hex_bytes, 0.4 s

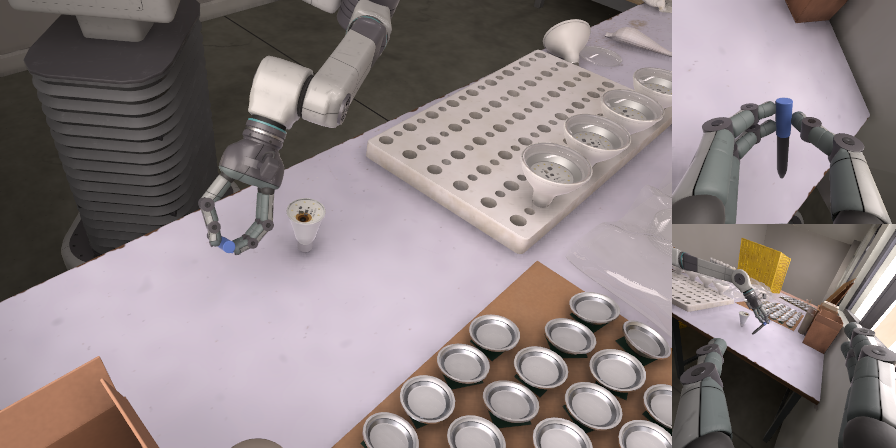R -580 394 782, 88 7 -47, -41 -39 -82, 126, tips 0 -75 146, 12 74 147, -12 74 147. L -125 597 592, -30 71 -64, -88 -46 -10, 14, tips 0 16 145, 12 -16 146, -12 -15 146. Camera 709, 4 68 73, 100 -6 0

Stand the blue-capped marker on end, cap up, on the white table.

8008007FF8008008000008008008008008008008008008008678B180E6FEACAA19FFC800800800800800800800800800
